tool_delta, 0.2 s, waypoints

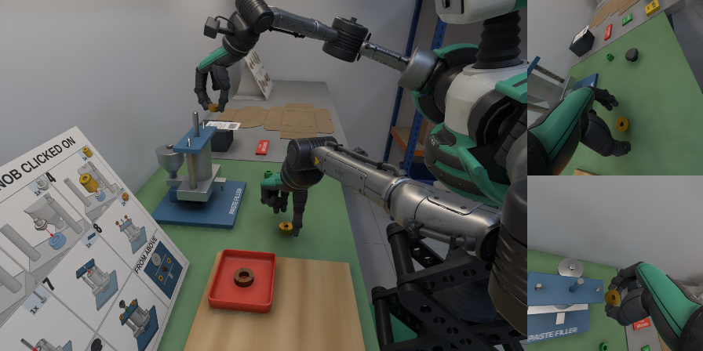R -110 192 728, 1 100 1, -82 0 57, 22, tips 15 28 124, 24 65 125, 7 65 125, -11 43 56, -22 42 51. L 57 386 557, -1 100 0, 32 1 -95, 68, tips 15 -5 125, 24 -88 126, 6 -88 126, -10 -40 66, -21 -40 59. Base. Camera 422, 1 46 89, 100 -2 0

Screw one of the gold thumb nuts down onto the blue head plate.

R514512490500501485486t502518495i498490498m500490496r500500500l500500500 L500500500500501499501t500501500i500500500m500500500r500500500l501500499 B500500500
